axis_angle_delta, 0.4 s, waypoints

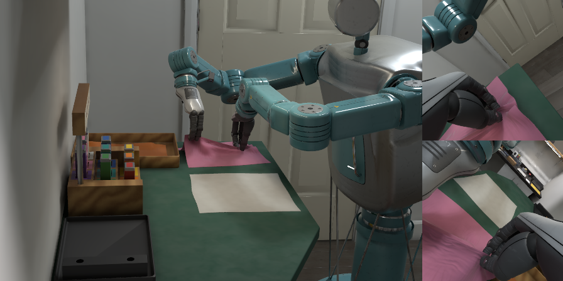R 593 -90 857, 0 0 -100, 6 100 0, 0, tips 18 38 122, 21 52 124, 5 45 125. L 446 -96 815, -1 0 -100, -2 100 0, 0, tips 16 -47 124, 21 -61 124, 4 -56 125. Base. Camera 1045 1520 1416, -28 -90 -32, -96 28 4

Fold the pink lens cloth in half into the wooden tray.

right position: 0.1 0.0 -0.1; thumb: 0.0 1.3 -0.5; index: -0.1 -0.8 -0.4; middle: -0.1 -0.5 -0.2
left rotation: 0.93 0.36 -0.02 0.3; gripper: 0.1; thumb: 0.2 -1.7 -0.7; index: -0.1 0.8 -0.3; middle: 0.1 0.8 -0.3
base: 0.1 0.0 0.0
